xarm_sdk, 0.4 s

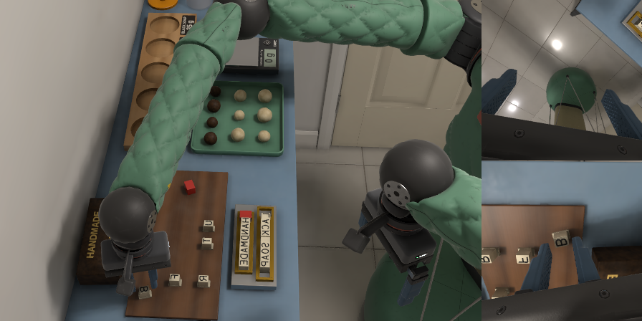R 931 25 50, 0 0 -100, 99 -17 0, 28. L 595 242 250, 0 0 -100, 0 -100 0, 110. Camera 974 611 1038, -24 -61 -76, -93 36 1
right.set_servo_cartesian([931.0, 24.9, 49.7, 179.9, -0.1, 80.1])
right.set_gripper_position(215)
left.set_servo_cartesian([594.9, 241.8, 250.2, -180.0, 0.1, 0.1])
left.set_gripper_position(850)

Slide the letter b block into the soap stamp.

right.set_servo_cartesian([931.0, 24.2, 30.3, 180.0, -0.1, 80.8])
left.set_servo_cartesian([594.7, 241.6, 250.3, -180.0, 0.1, 0.0])
